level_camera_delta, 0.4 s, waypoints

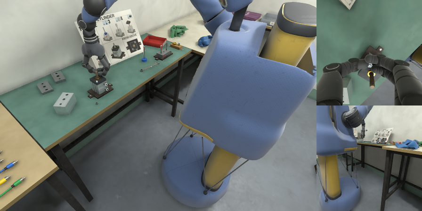R -304 530 792, -1 100 0, 99 1 -11, 0, tips 0 -13 159, 15 -1 155, -15 16 161. Base. Camera 1420, 3 69 72, 100 -4 0

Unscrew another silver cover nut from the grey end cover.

R495501498500417500500t500518486i500495497m500479489 B500500500
